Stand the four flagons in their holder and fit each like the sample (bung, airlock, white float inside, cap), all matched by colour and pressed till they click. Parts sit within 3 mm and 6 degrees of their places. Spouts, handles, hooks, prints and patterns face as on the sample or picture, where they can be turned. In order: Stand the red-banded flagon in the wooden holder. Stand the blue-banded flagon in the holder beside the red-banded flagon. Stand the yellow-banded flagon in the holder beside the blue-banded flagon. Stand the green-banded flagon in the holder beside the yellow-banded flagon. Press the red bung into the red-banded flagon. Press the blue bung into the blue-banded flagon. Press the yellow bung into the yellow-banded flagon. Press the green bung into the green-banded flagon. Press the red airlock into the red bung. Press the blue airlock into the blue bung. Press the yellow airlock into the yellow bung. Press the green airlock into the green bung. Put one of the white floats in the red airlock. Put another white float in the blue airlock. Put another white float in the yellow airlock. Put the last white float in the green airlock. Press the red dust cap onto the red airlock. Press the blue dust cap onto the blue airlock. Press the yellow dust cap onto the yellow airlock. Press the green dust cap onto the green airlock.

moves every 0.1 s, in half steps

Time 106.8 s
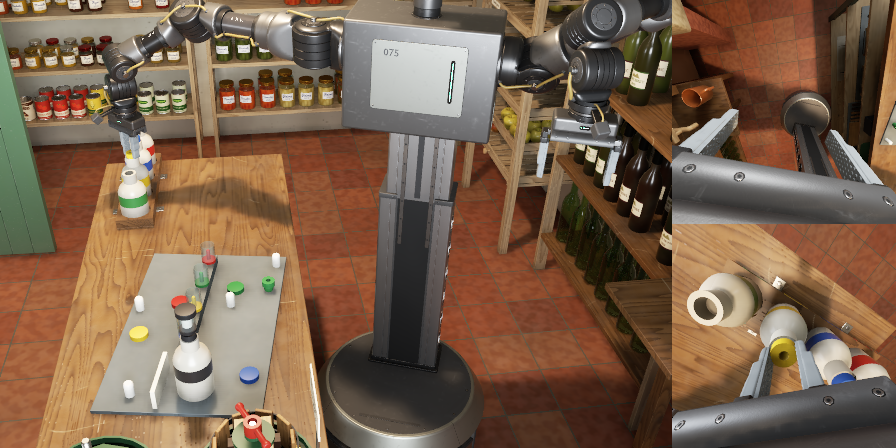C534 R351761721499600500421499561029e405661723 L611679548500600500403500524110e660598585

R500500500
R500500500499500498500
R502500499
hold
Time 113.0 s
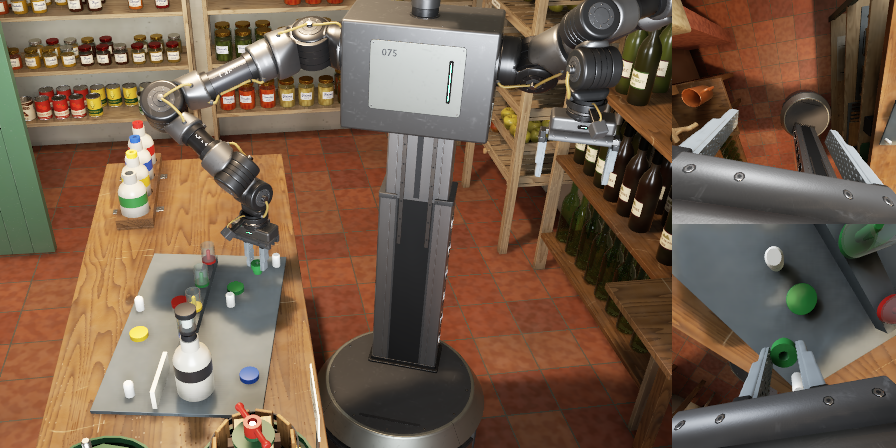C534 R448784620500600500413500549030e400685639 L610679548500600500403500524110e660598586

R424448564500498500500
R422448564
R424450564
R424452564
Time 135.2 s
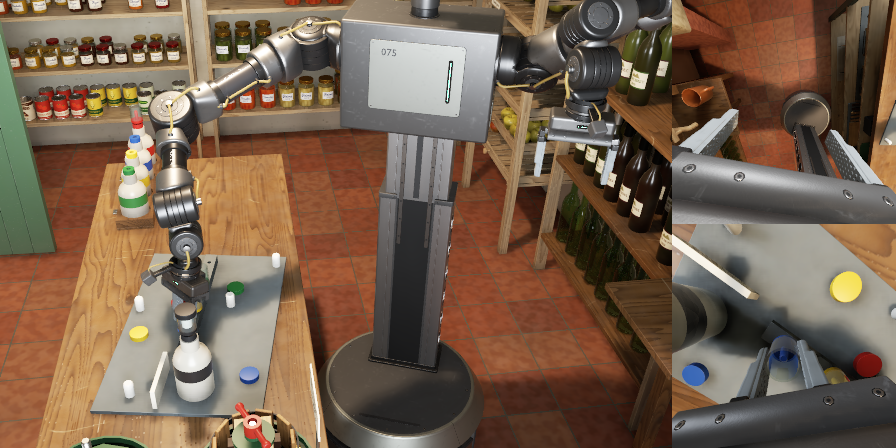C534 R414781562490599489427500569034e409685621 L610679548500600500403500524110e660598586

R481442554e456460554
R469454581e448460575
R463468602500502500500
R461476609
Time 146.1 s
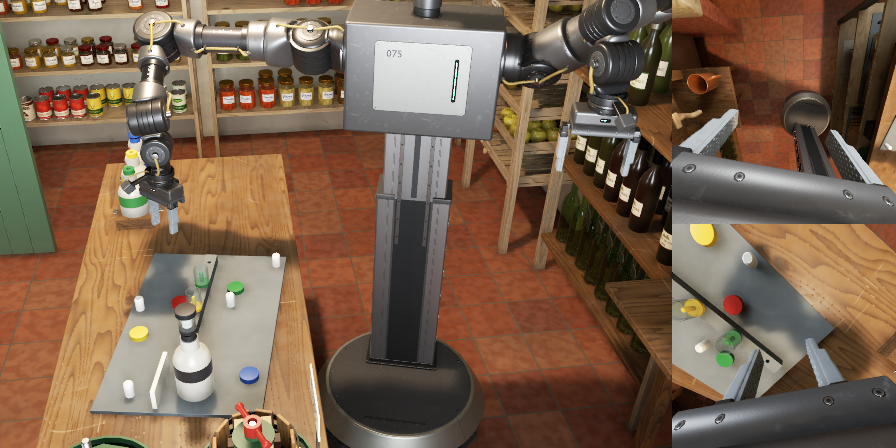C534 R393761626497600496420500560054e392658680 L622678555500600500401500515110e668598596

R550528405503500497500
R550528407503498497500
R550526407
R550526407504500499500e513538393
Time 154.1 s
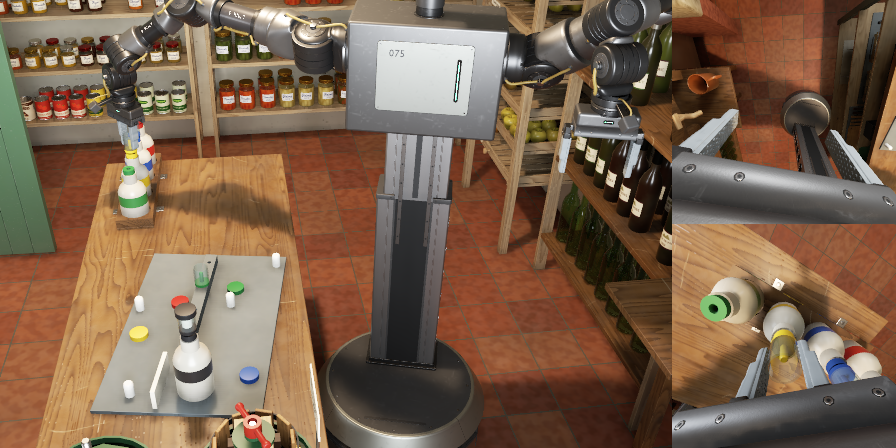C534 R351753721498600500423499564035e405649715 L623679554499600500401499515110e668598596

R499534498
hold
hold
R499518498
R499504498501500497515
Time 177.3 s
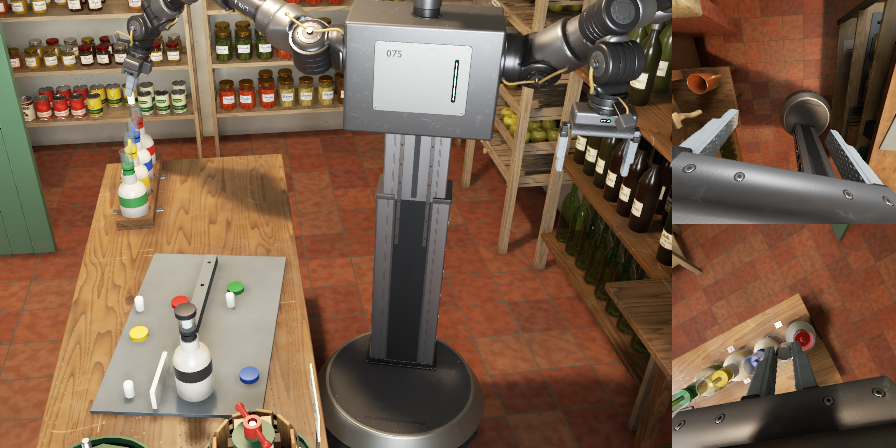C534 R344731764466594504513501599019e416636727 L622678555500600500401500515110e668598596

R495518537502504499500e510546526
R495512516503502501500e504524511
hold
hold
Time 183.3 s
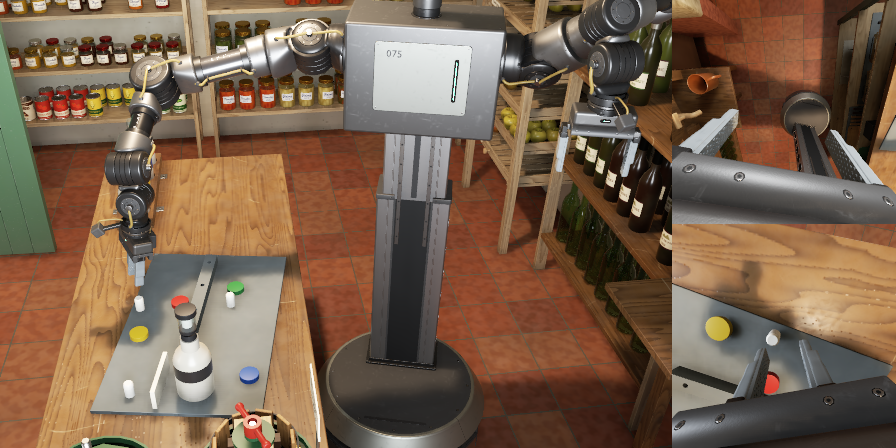C534 R379780597487599493448500585039e393677653 L621679554500600500401500515110e668598596

R507518475e507510470
hold
R500502500
R500500500
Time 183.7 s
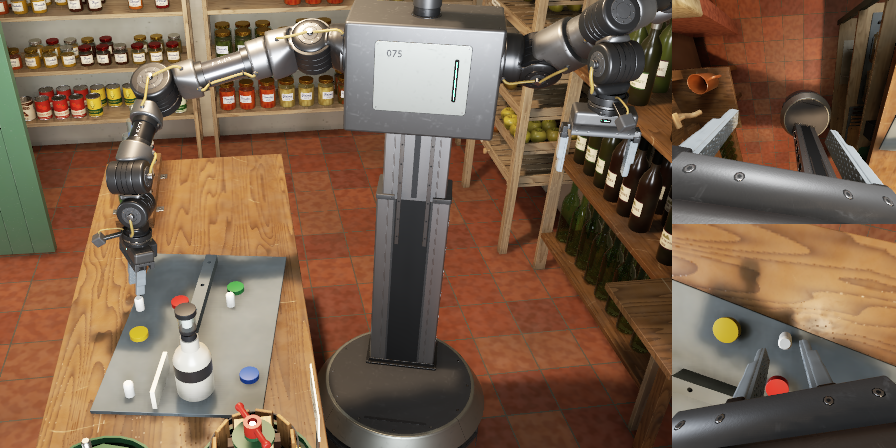C534 R380783594487599493447500585039e394679649 L622678554500600500401500515110e668598596

hold
R500502500
R498522501
R498544501
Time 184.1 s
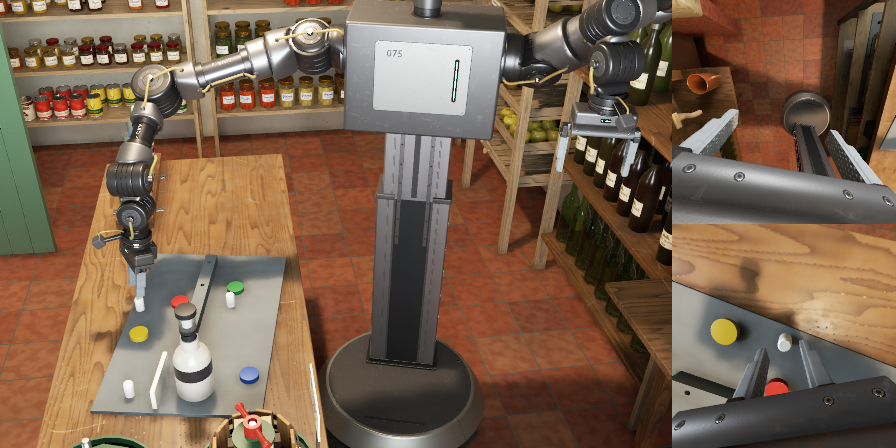C534 R380786594487599493447500585039e395680648 L622678555500600500401500515110e668598596

R500548500
R500536500
R500520500
R500506500498500501500
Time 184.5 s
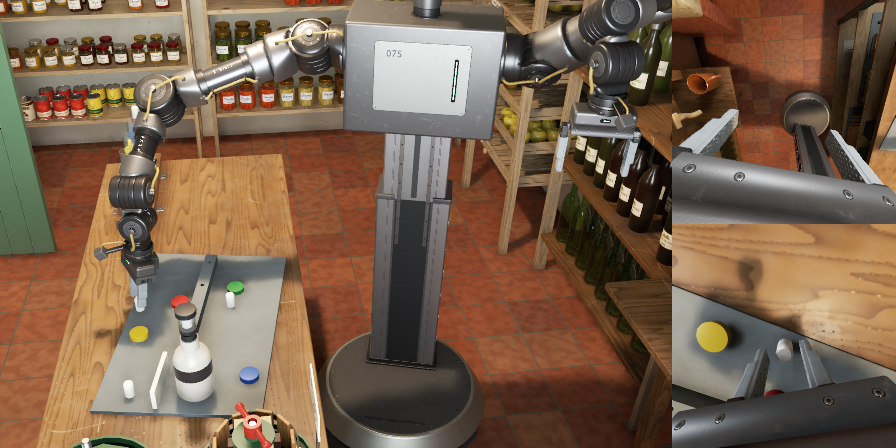C534 R379792594487599493447500585039e397684646 L621678554500600500401500515110e668598596

hold
R501498502500500500476
hold
hold
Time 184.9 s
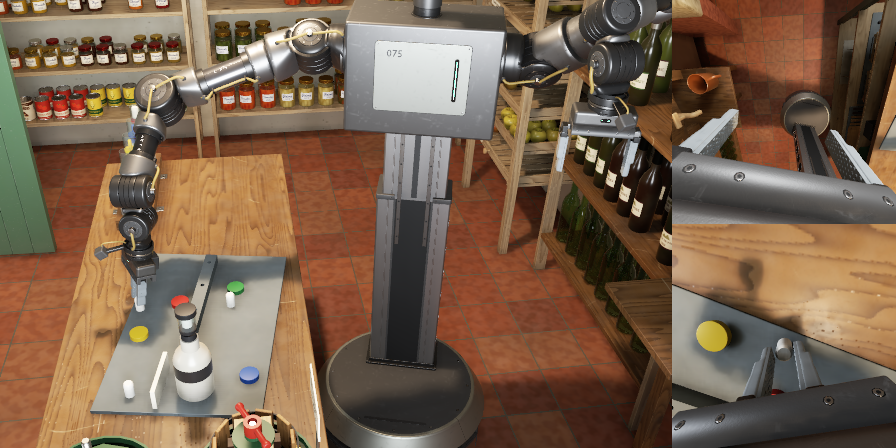C534 R380792594487599492447500585020e396684646 L622678555500600500401500515110e668598596

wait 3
R500500500500500500494
hold
hold
R499478509
R496458520
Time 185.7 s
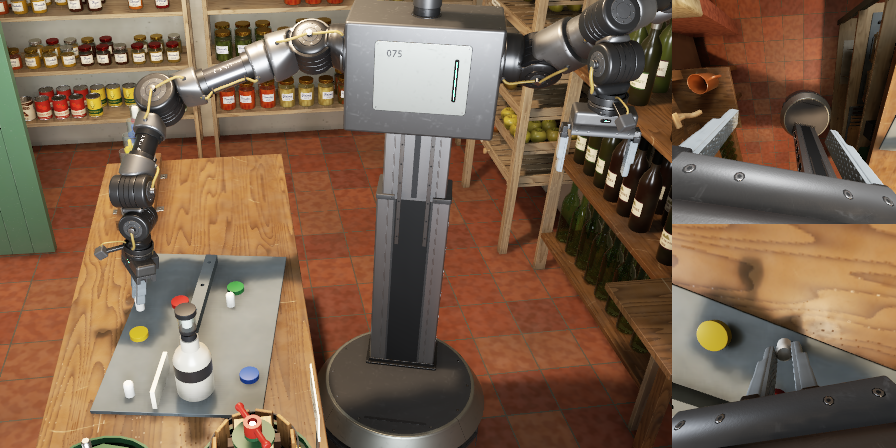C534 R380792594487599492447500585019e396683647 L622678554500600500401500515110e668598596

R488448550
R485450578
R479450599
R478452603499502498500
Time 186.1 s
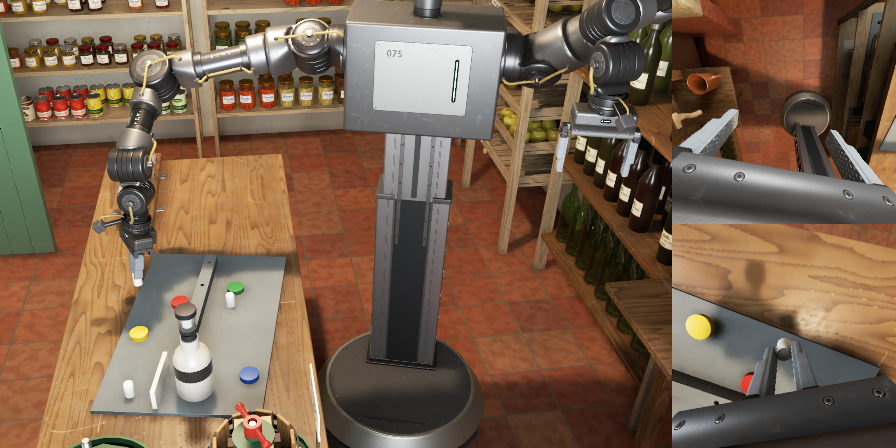C534 R377780608487599492447500585019e392673661 L622679554500600500401500515110e668598596

R477452601
R479454601500502500500
R480452603
R480452603
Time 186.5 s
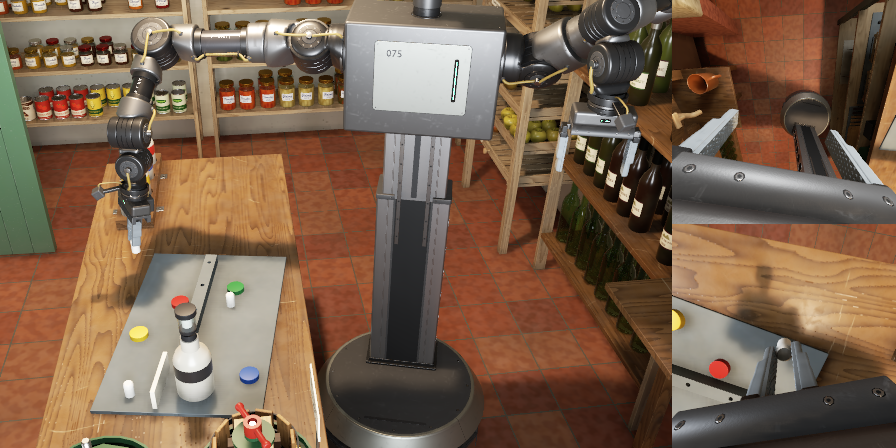C534 R373772626487599492448500586019e391659678 L621678555500600500401500515110e668598596

R478452603500502500500e516438577
R478452603e521440573
R479454601499502498500
R478452603
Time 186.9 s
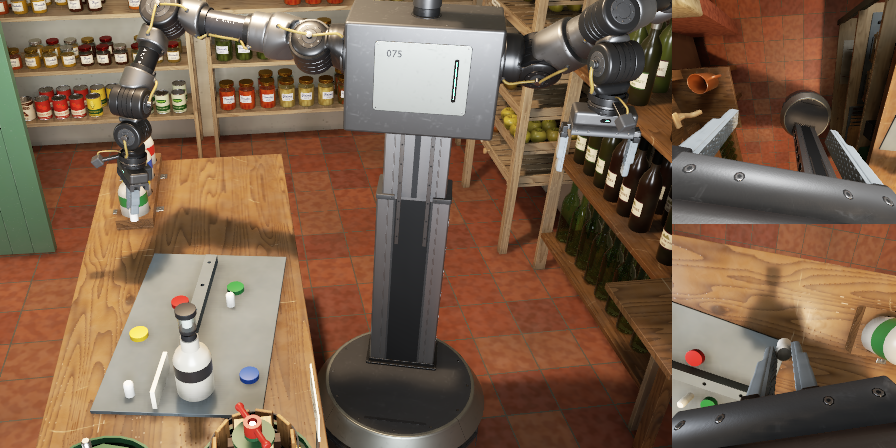C534 R368761650487599492449500586019e395646693 L622678555500600500401500515110e668598596

R477452601500502500500
R478452603
R480452603500502500500
R479450599
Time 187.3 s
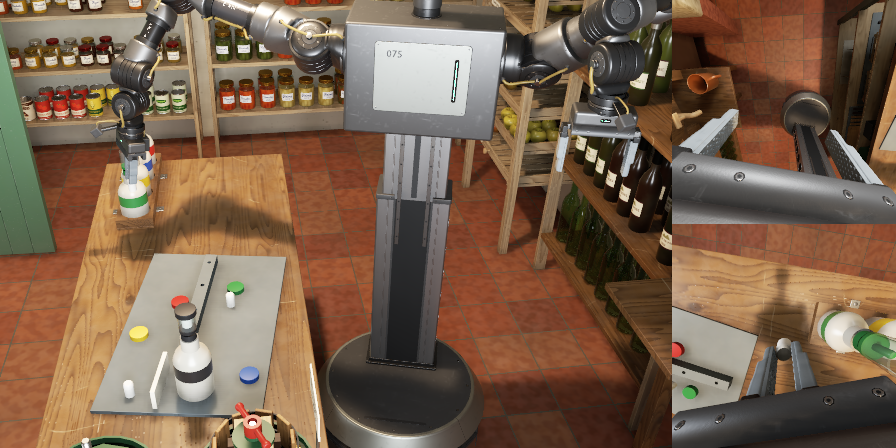C534 R363751671487599492450500587019e402634704 L622678554500600500401500515110e668598596

R482440583500502500500
R486428563
R490426554502502499500
R488434556
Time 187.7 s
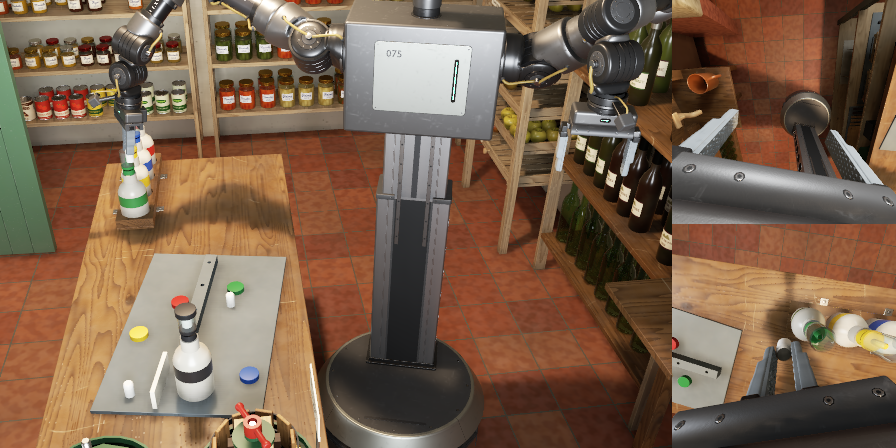C534 R360739685487599492451500587019e410624711 L621678555500600500401500515110e668598596

R482458577500502500500
R478486597
R477506601500502500500
R477508601
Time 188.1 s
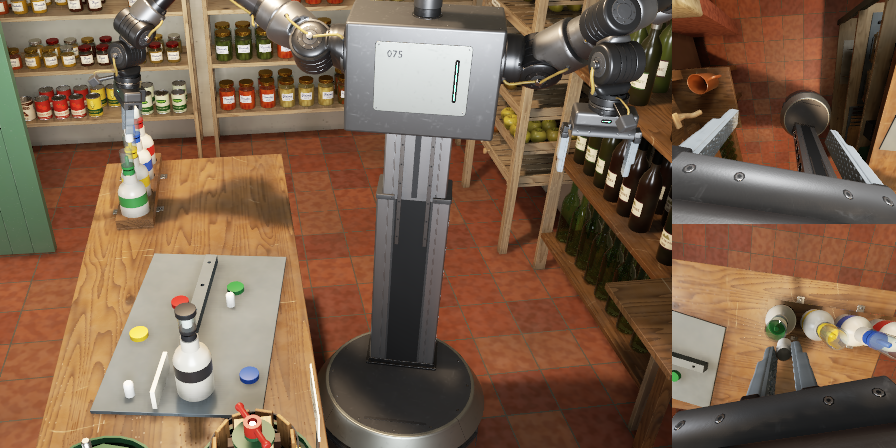C534 R356732704487599493452500588019e414622716 L622679554500600500401500515110e668598596

R477498600
R478484603501502502500
R479482607
R479490607500502500500
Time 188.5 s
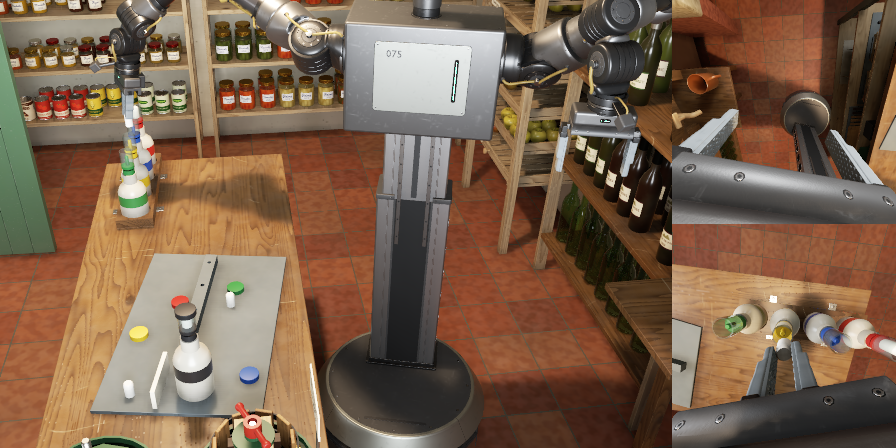C534 R352730725487599493453500588019e416626721 L622678554500600500401500515110e668598596

R480504596
R480512584
R485518559
R491520537
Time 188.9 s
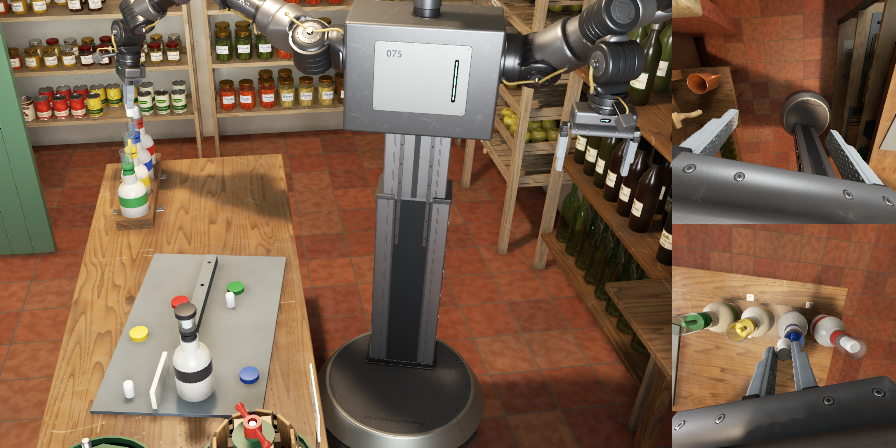C534 R348732742487599493453501588019e414634723 L622678555500600500401500515110e668598596

R497512518
hold
hold
hold
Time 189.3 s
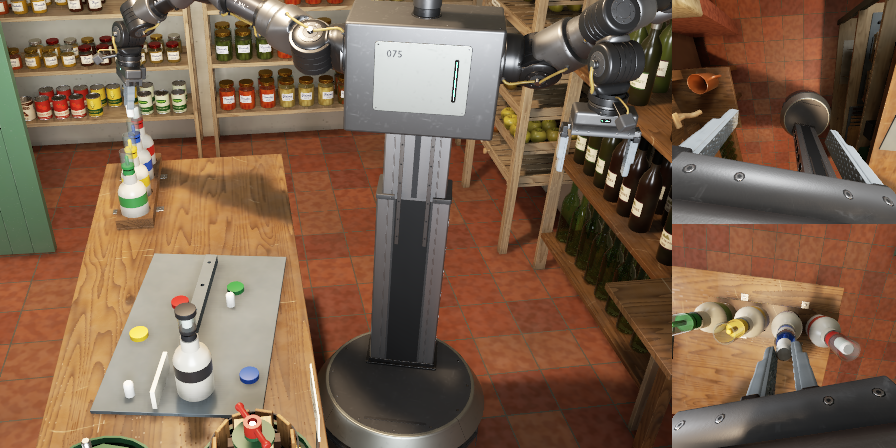C534 R348734745487599493453500588019e413637723 L622678554500600500401500515110e668598596

hold
R501526502
R501546504
R501546502
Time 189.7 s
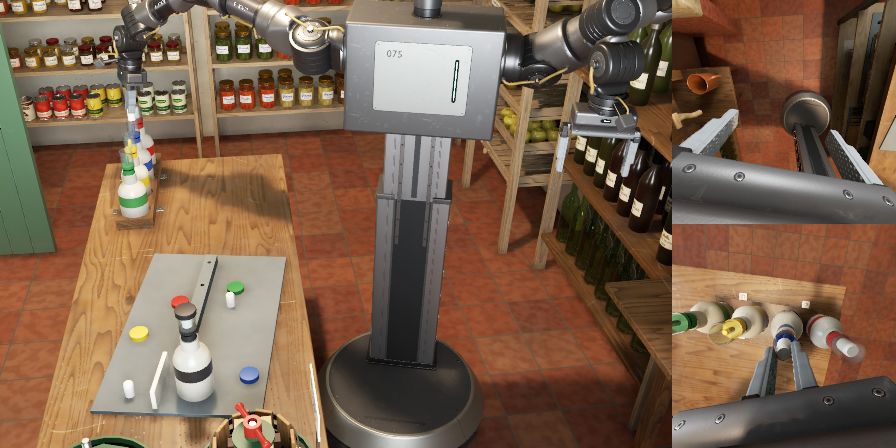C534 R348737745487599493453500588019e413641724 L622679554500600500401500515110e668598596

R499526503
R500514500
R502508499
R502508499
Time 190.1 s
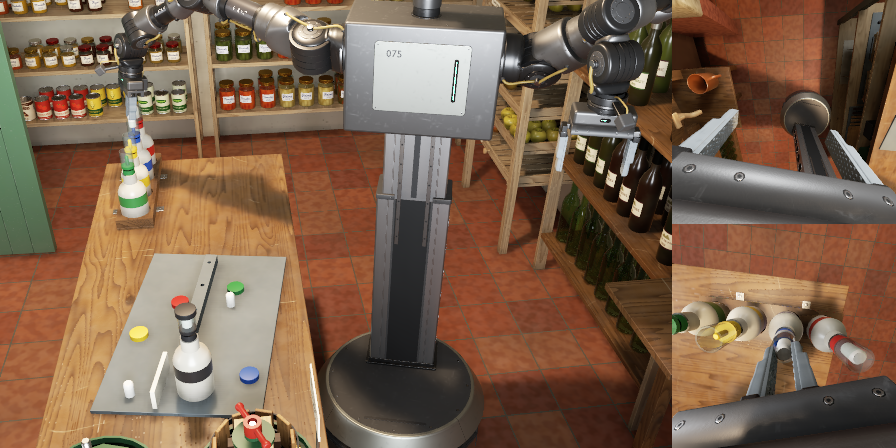C534 R348742745487599493453500588019e412644724 L621678555500600500401500515110e668598596

R500508500
hold
hold
hold
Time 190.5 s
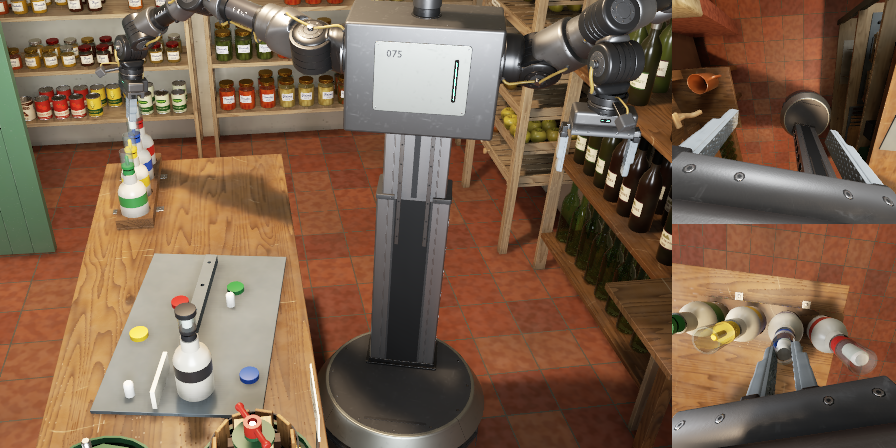C534 R348744745487599493453500588019e412645724 L621678555500600500401500515110e668598596

hold
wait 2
R500500500500502500511
hold
R500500500500500500500
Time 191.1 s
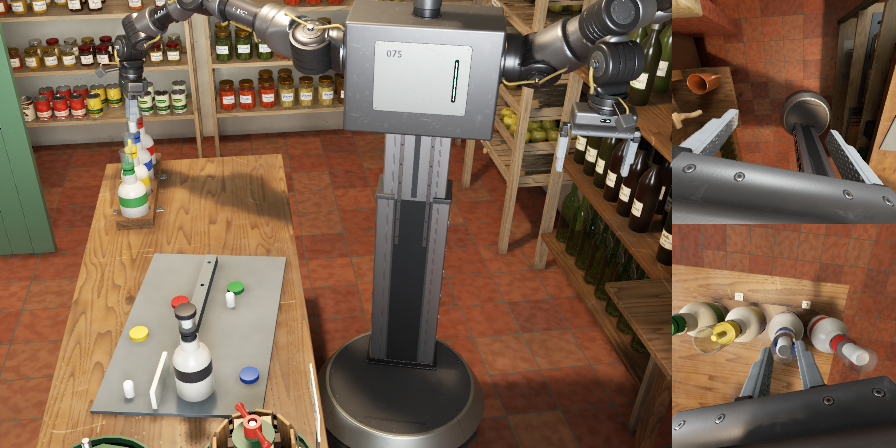C534 R348744745487599493454500589030e412645724 L622678555500600500401500515110e668598596

hold
R505488496
R509470489
R520456469
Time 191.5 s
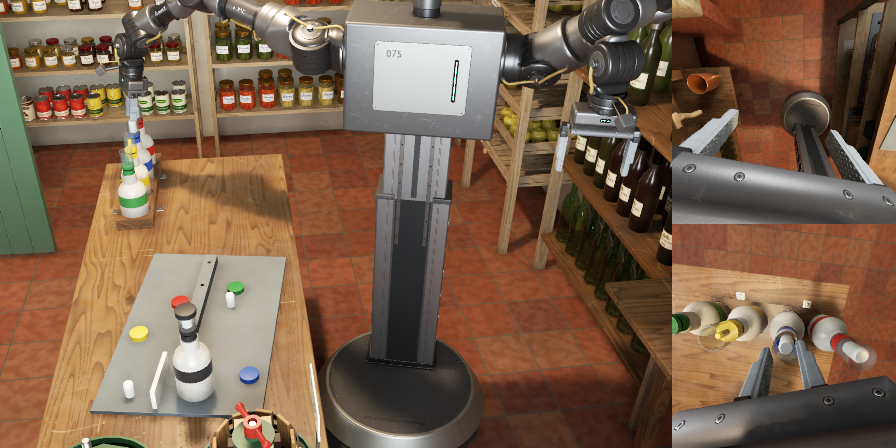C534 R348741744487599493454500589030e413642724 L621678555500600500401500515110e668598596

R536458441500498500500
R551474417499496498500
R557498407501496497500e517444495
R555518403501496497509e508464491
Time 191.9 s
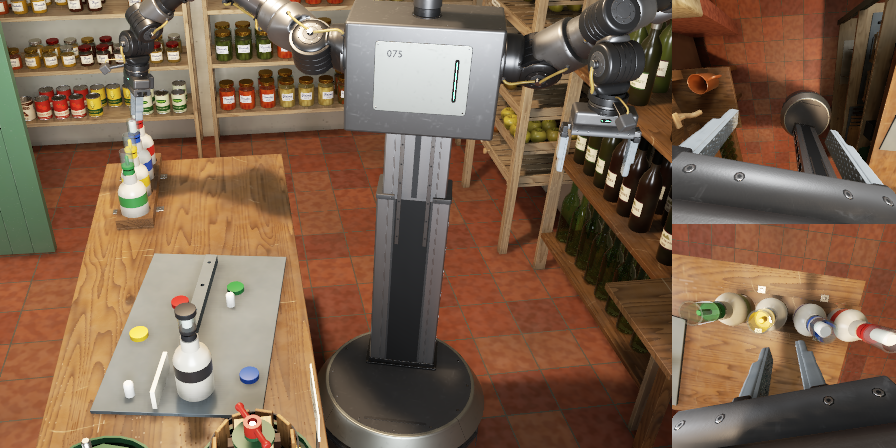C534 R357736730488599494452500588030e418628725 L622679555500600500401500515110e667598596

R555530403501496497500e501480491
R556534405501494497500e497492490
R557534407501494496500e492498488
R557532407499494496500e484504484
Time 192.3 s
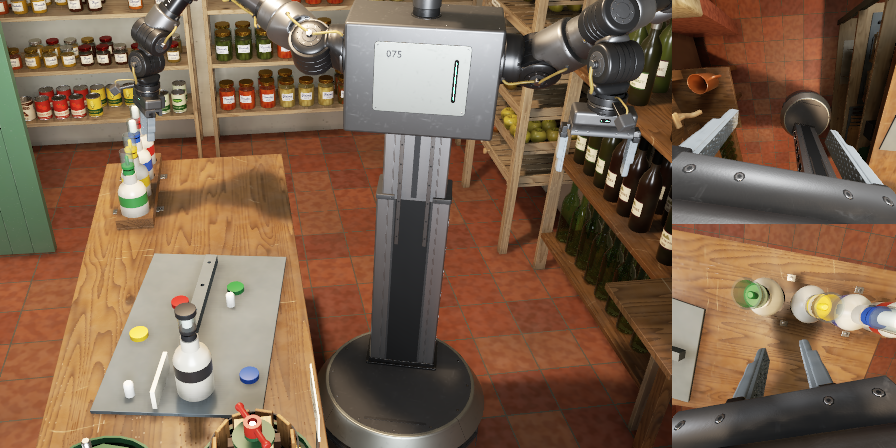C534 R369743710489599495449499586039e417625722 L621678555500600500401500515110e668598596

R558532404499494498500e479510479
R558532404501494497500e476514476
R556534405501494496500
R555532407501494496500
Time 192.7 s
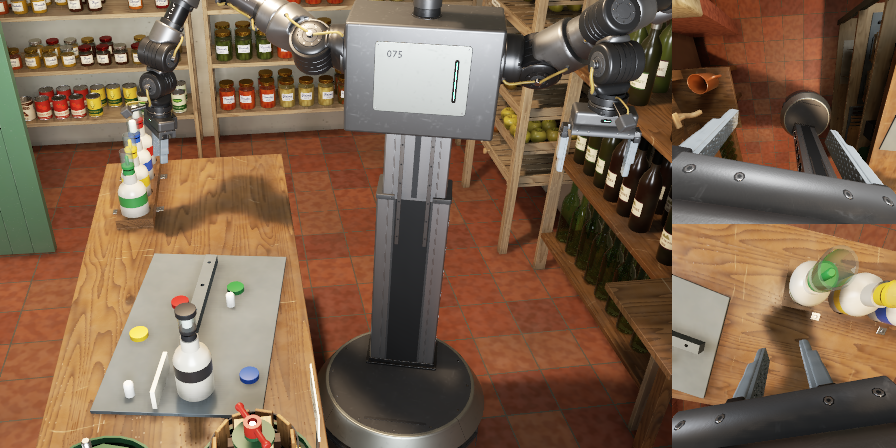C534 R381749690492600495446500584039e412628717 L622679555500600500401500515110e668598596

R557532407501494497500
R559534406503494497500
R558534404501492497500
R556532405501492497500
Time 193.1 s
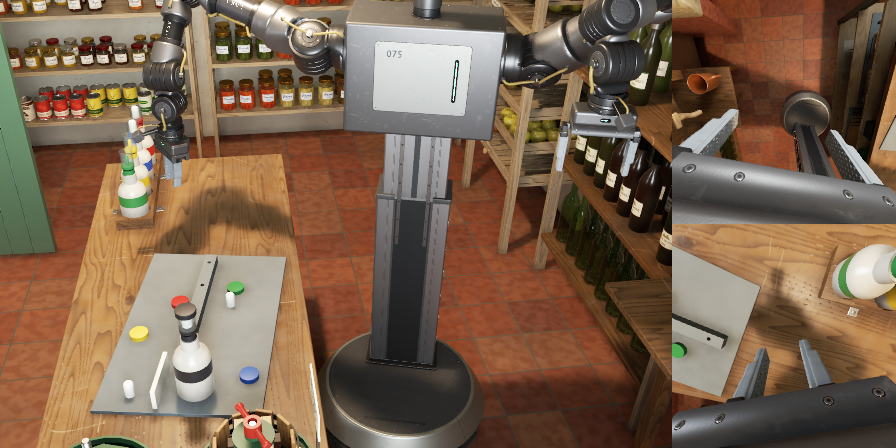C534 R391755673493600496442500582039e404635708 L622678555500600500401500515110e667598596

R556532405501494497500
R556534405503494495500
R557534407503494495500
R554532405501494497500
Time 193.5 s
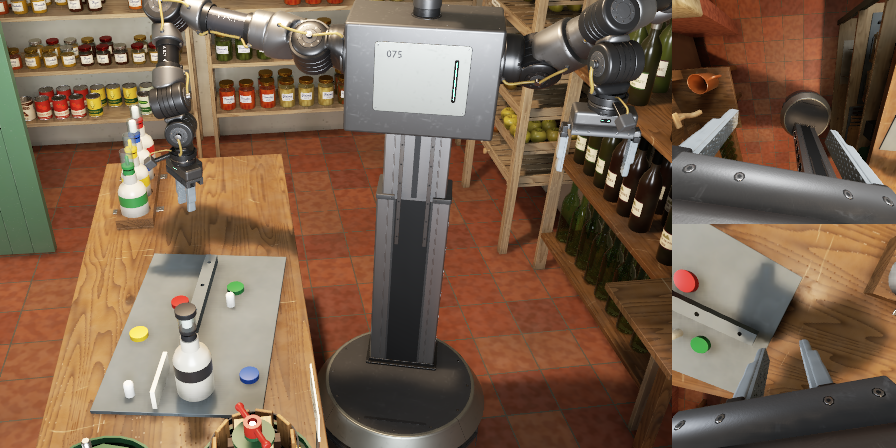C534 R404763651496600497438500579039e395647693 L622678555500600500401500515110e667598596

R556532405501494497500
R556532405501494497500
R558532404501494497500
R557532407502494499500
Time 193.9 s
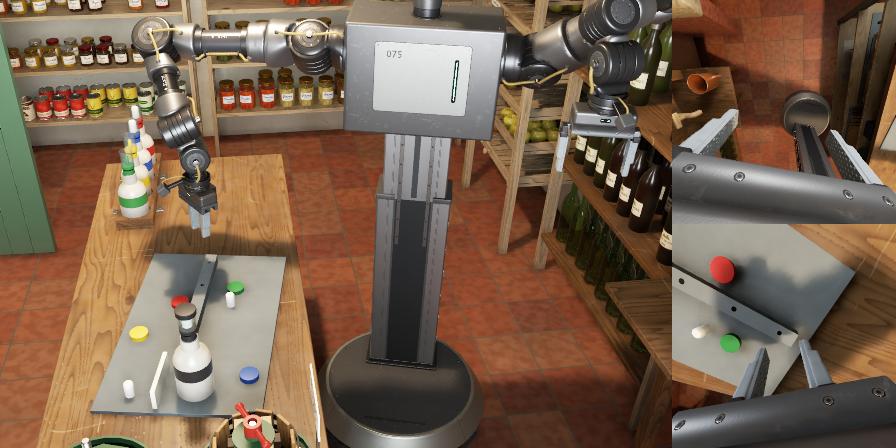C534 R414769634498600498435500576039e391663675 L622678555500600500401500515110e667598596

R556532405502494499500
R556532405502496499500e510562392
R555532407501496497500e519554393
R552530412e524552404
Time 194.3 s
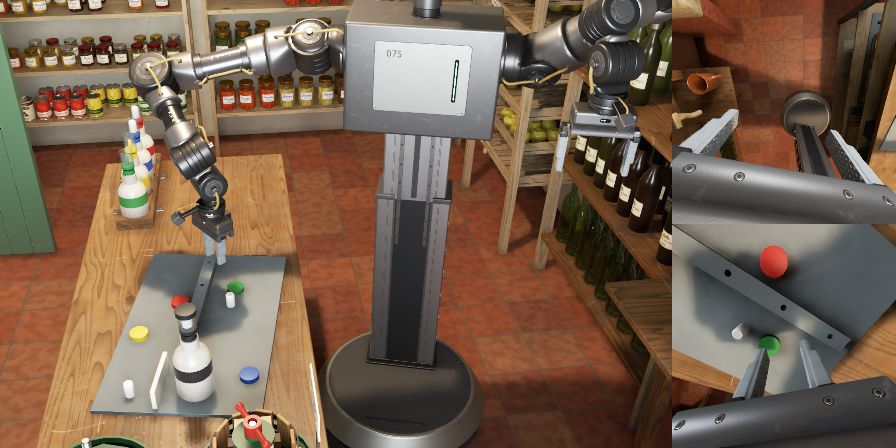C534 R427777612499600499432500574039e393676653 L621678554500600500401500515110e668598596

R547528424502498499500e528550416
R536524441500498500500e525534433
R525520459500498500500e519524454
R514516477
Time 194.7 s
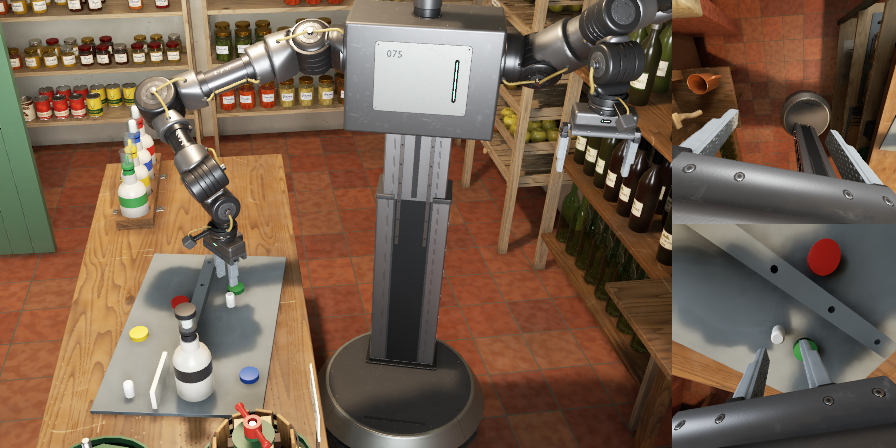C534 R435782599500600500431500573039e398684639 L622679554500600500401500515110e668598596

hold
hold
hold
hold
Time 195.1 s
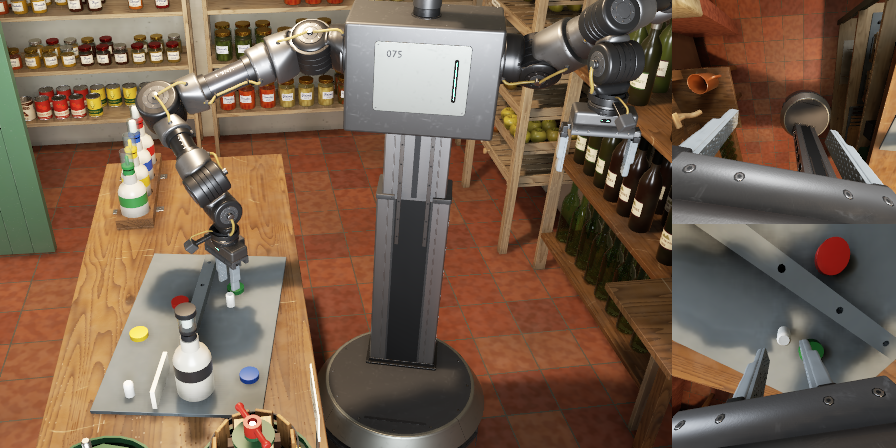C534 R435783598500600500431500573039e399685637 L622678555500600500401500515110e668598596

R498524501
R498546501
R498550501
R500536500
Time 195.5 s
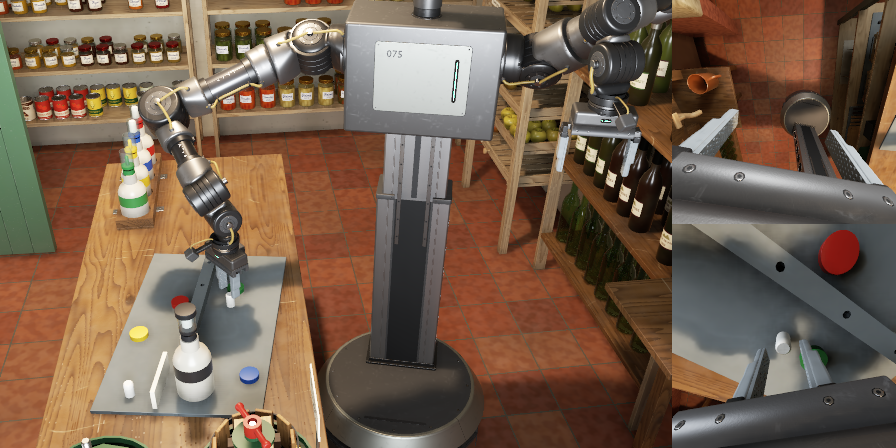C534 R435790598500600500431500573039e400689637 L622678554500600500401500515110e668598596

R500520500
hold
hold
R501498502500500500476
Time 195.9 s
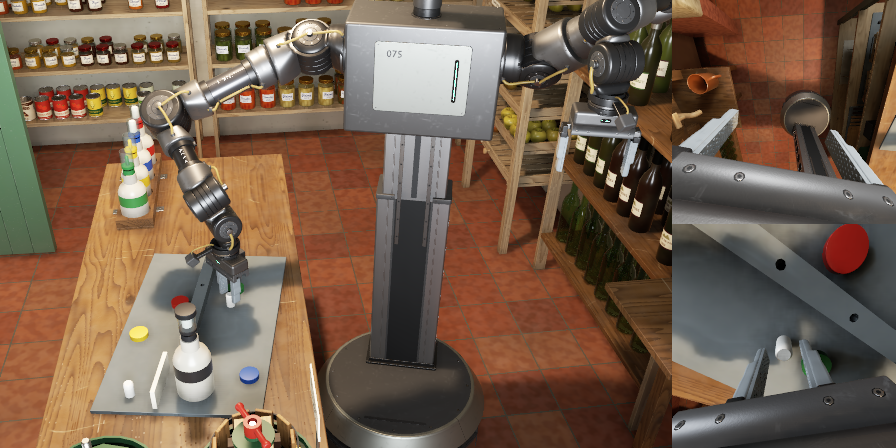C534 R435792598500600500431500573039e401690637 L622678555500600500401500515110e668598596

R500500500
R500500500
hold
hold
hold
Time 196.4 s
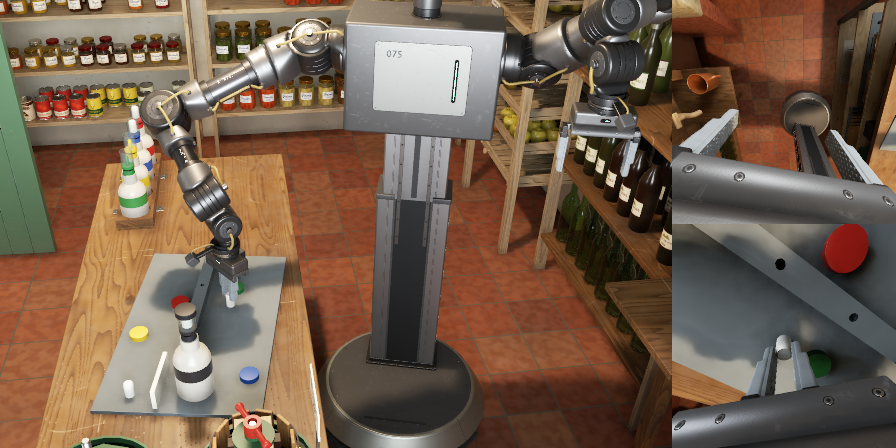C534 R435792598500600500431500573019e401690637 L622678554500600500401500515110e668598596

R496478508500500500494
R487458519
R468448544
R453454571
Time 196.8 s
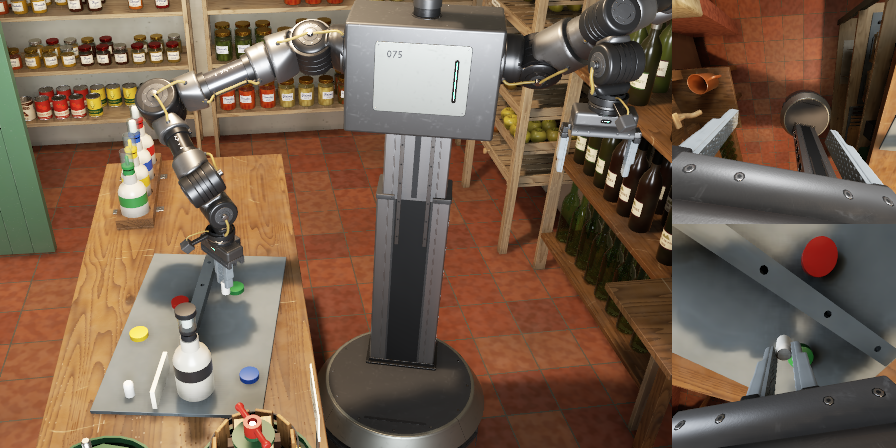C534 R431785604500600500431500573019e398685642 L622679554500600500401500515110e668598596

R440456588
R437460593
R437460593
R439460593
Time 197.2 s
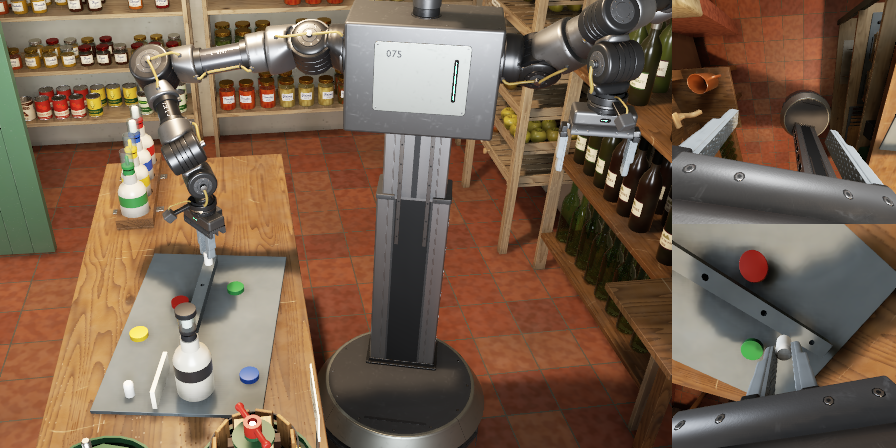C534 R418776623500600500431500573019e392673662 L621678555500600500401500515110e668598596

R437460593
R437462593
R437462593
R437460593e517426589
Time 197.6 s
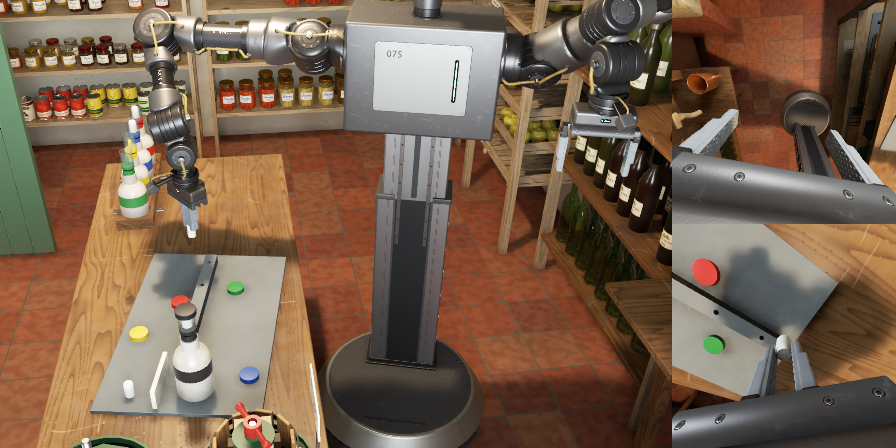C534 R405768642500600500431500572019e392657681 L622678555500600500401500515110e668598596

R436460591500502500500
R437460593
R438460595
R437460593
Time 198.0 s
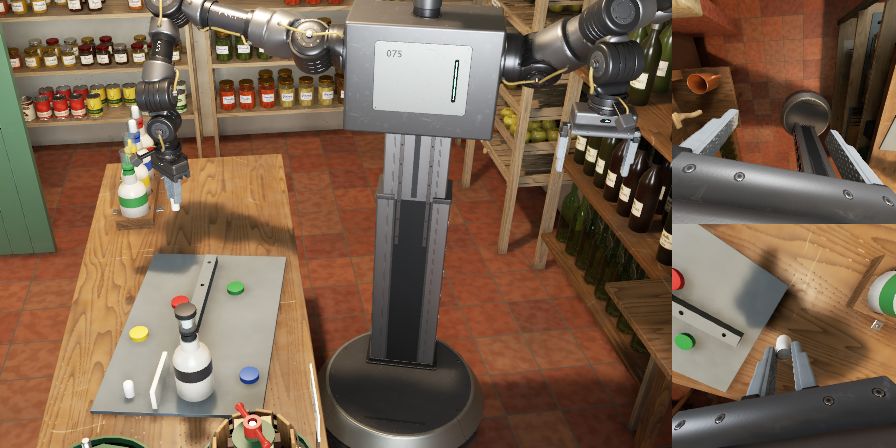C534 R392760661500600500432500573019e397643697 L622678555500600500401500515110e668598596

R436460591
R436462591
R436462591
R437460593e528470537
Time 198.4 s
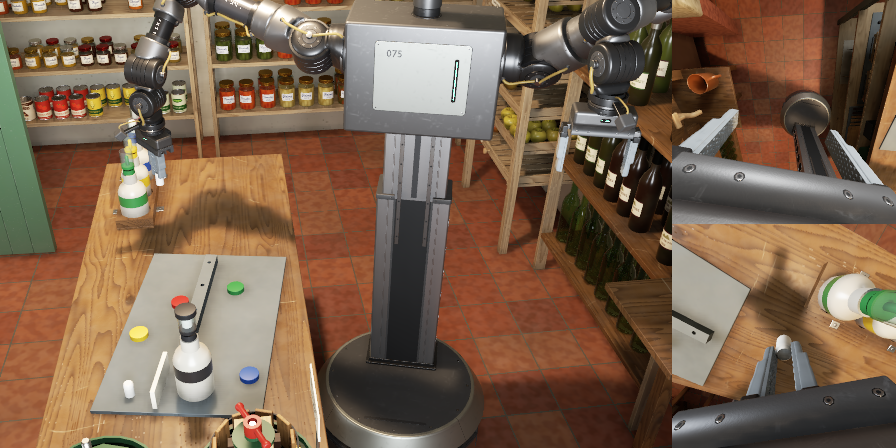C534 R379752680500600500432500573019e404633706 L622678555500600500401500515110e668598596

R440456588
R447452579500502500500
R455436569
R458426559
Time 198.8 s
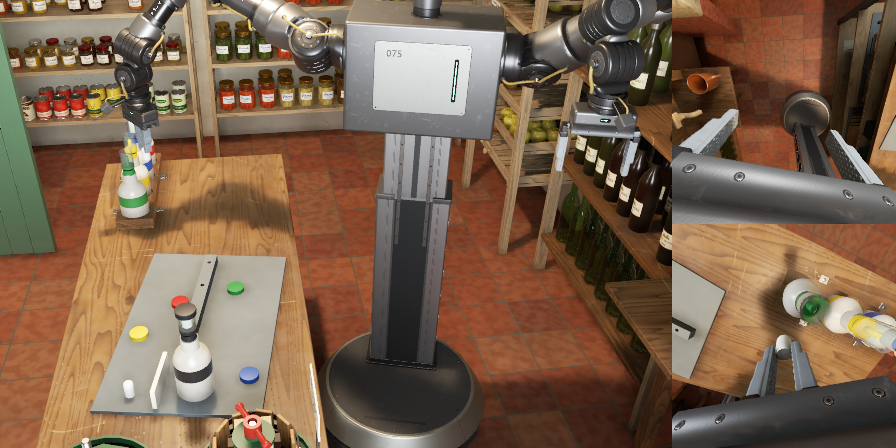C534 R368740696500600500432500573019e409626712 L621678555500600500401500515110e668598596

R457444562
R455472564
R457478562
R461472556
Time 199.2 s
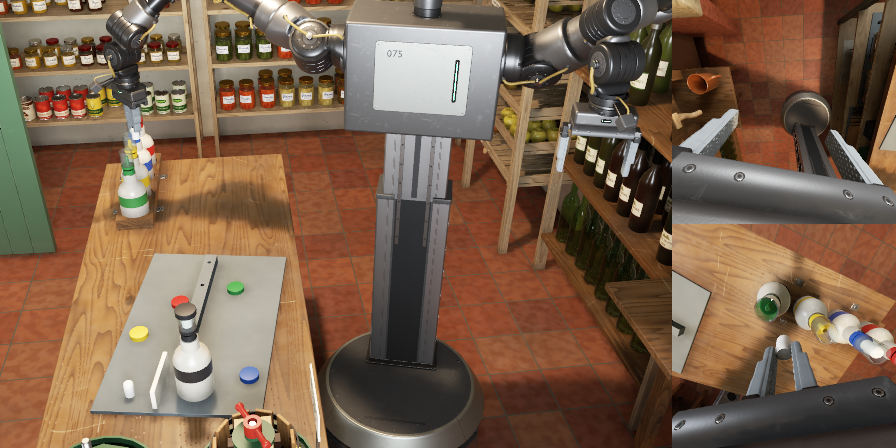C534 R359732709500600500432500573019e411624713 L622678555500600500401500515110e668598596

R460484559
R458502561
R467516548
R475520535
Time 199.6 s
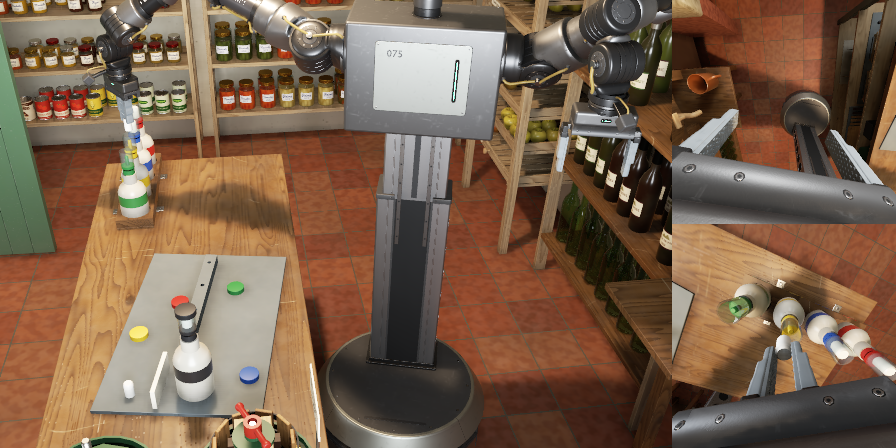C534 R352733720500600500432500573019e408628712 L622678555500600500401500515110e668598596

R486514517
hold
hold
R504498499
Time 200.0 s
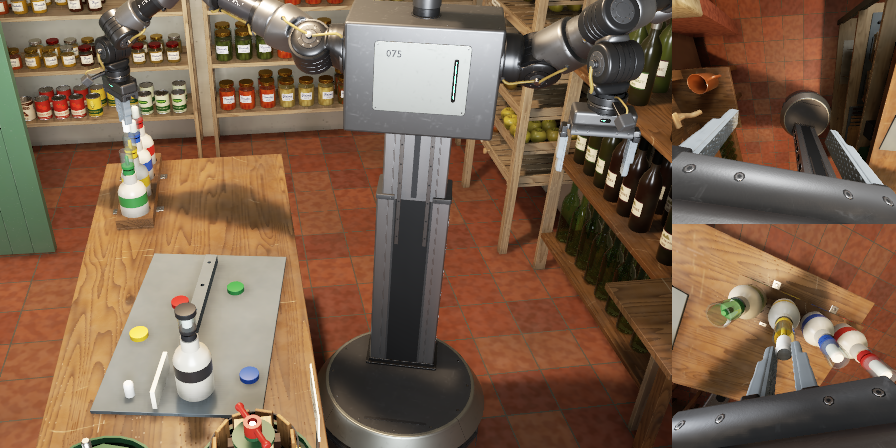C534 R351734721500600500432500573019e407630711 L621678555500600500401500515110e668598596

hold
R500512500
R501536502
R503546501
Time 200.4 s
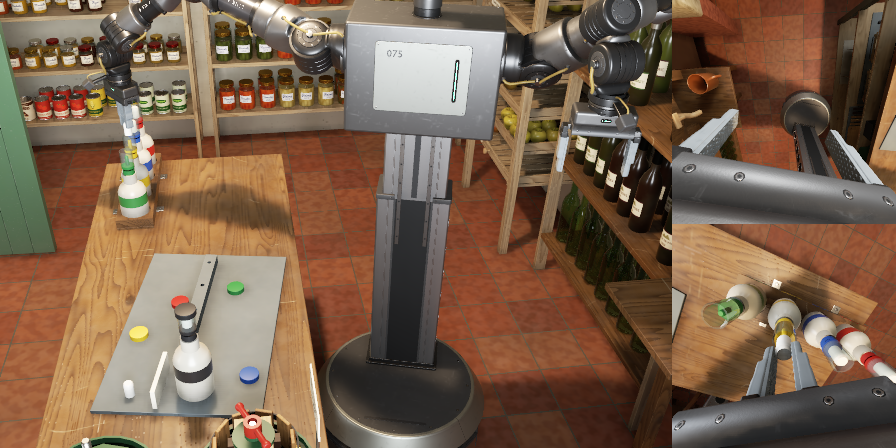C534 R351739721500600500432500573019e407632712 L622679555500600500401500515110e668598596

R503534501
R502520499
R502512499
R500510500
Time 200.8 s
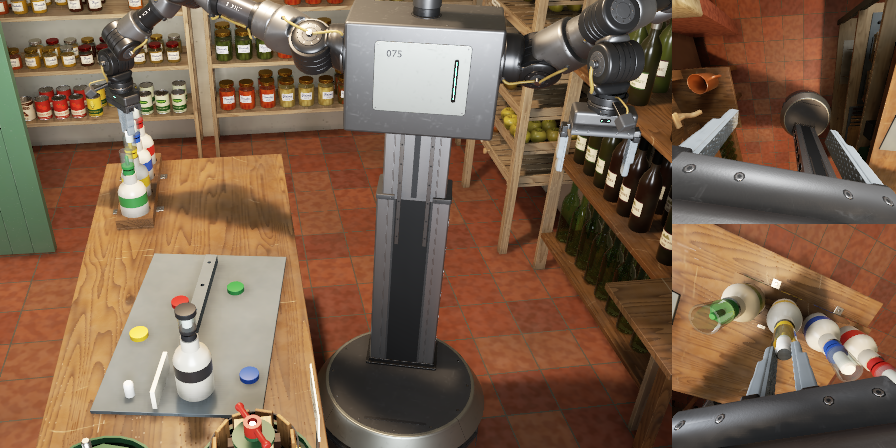C534 R351743721500600500432500573019e406636712 L621678555500600500401500515110e668598596

R500508500
R500506500
hold
hold
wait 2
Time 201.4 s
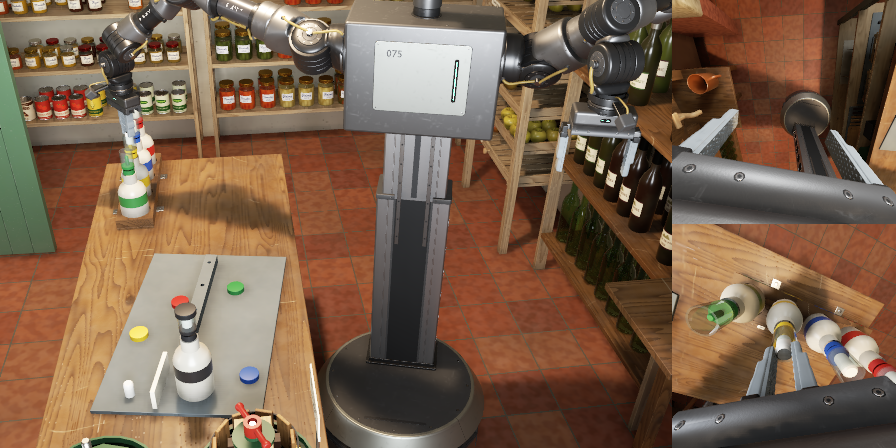C534 R351744721500600500432500573019e405637712 L622678555500600500401500515110e668598596

hold
R500500500500500500511
hold
hold
hold
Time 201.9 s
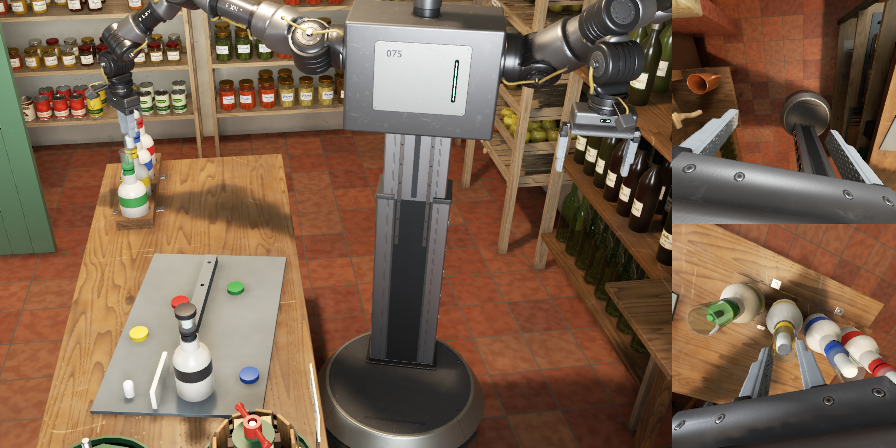C534 R351744721500600500432500573030e405637712 L622678555500600500401500515110e668598596

hold
hold
R503488497
R510468491
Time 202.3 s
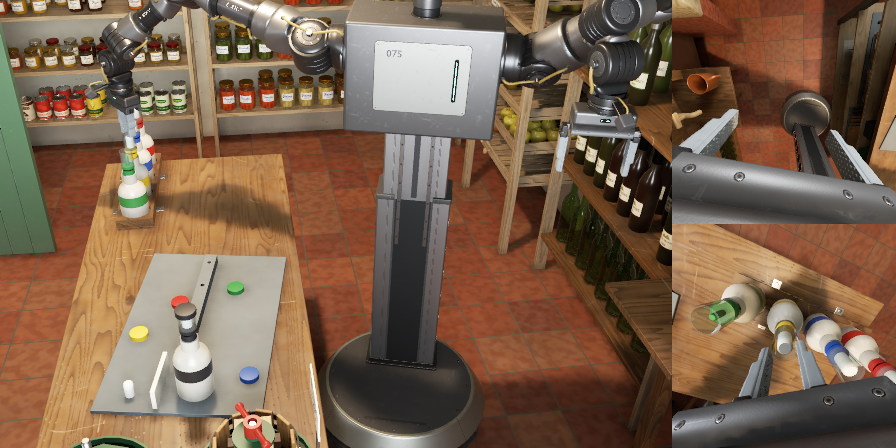C534 R352743721500600500432500573030e406636712 L621678555500600500401500515110e668598596

R527456473
R550458446499498503500
R562480430497496503500
R561512426495496504500
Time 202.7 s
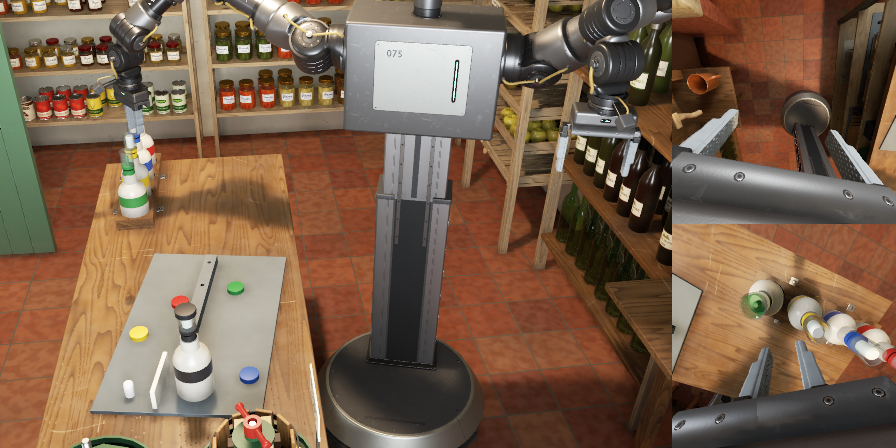C534 R362737710498600499431499572030e411626715 L622679554500600500401500515110e667598596

R553534429496496501509
R545536429496496501500
R540536429497496503500
R540540429495496504500
